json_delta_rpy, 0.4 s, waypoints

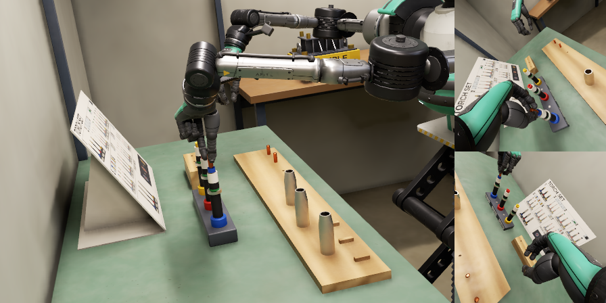R 529 -288 184, 0 0 -100, 86 50 0, 17, tips 15 31 124, 24 63 126, 6 63 125, -10 40 66, -21 39 59. L 648 92 171, 2 0 -100, -6 100 0, 3, tips 16 -36 125, 23 -53 125, 6 -55 125, -11 -43 56, -22 -42 51. Base. Camera 774 1106 519, -15 -93 -32, -97 20 -12

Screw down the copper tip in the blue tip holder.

{"right": {"position": {"x": 0.4, "y": -0.3, "z": -0.3}, "thumb": {"thumb_x": 0.0, "thumb_y": -0.1, "thumb_z": 0.0}, "index": {"index_x": 0.0, "index_y": 0.7, "index_z": 0.0}, "middle": {"middle_x": 0.0, "middle_y": -0.3, "middle_z": 0.1}, "ring": {"ring_x": -0.1, "ring_y": -0.1, "ring_z": -0.5}, "little": {"little_x": 0.5, "little_y": 0.2, "little_z": 0.0}}, "left": {"position": {"x": -0.5, "y": -0.7, "z": -1.7}, "rotation": {"roll": 0.2, "pitch": 0.3, "yaw": 22.8}, "grip": 0.09, "thumb": {"thumb_x": -0.4, "thumb_y": 1.4, "thumb_z": -1.0}, "index": {"index_x": 0.0, "index_y": -4.2, "index_z": -0.2}, "middle": {"middle_x": 0.0, "middle_y": -3.9, "middle_z": -0.1}, "ring": {"ring_x": -0.2, "ring_y": -0.3, "ring_z": -0.2}, "little": {"little_x": 0.6, "little_y": 0.4, "little_z": 0.6}}}
